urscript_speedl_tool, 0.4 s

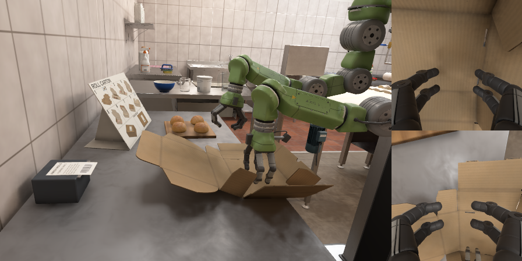R 140 317 969, -16 98 -11, 98 17 9, 49, tips 18 -32 131, 18 32 131, -18 32 131, -18 -32 131. L 214 377 702, 0 100 0, 13 0 -99, 66, tips 18 41 143, 18 -41 143, -18 -41 143, -18 41 142. Base. Camera 404, 2 33 95, 100 -5 0

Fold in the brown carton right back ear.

speedl(in_tool([0.101, -0.092, 0.116, -0.31, 0.08, 0.19]), a=5) # right
rq_move(157) # right
set_thumb([0.000, 0.000, 0.000]) # right
set_index([0.000, 0.000, 0.000]) # right
set_middle([0.000, 0.000, 0.000]) # right
set_ring([0.000, 0.000, 0.000]) # right
speedl(in_tool([0.001, 0.000, 0.078, 0.00, 0.00, 0.00]), a=5) # left
rq_move(121) # left
set_thumb([0.000, 0.000, 0.000]) # left
set_index([0.000, 0.000, 0.000]) # left
set_middle([0.000, 0.000, 0.000]) # left
set_ring([0.000, 0.000, 0.000]) # left
set_base([0.000, 0.000, 0.000])
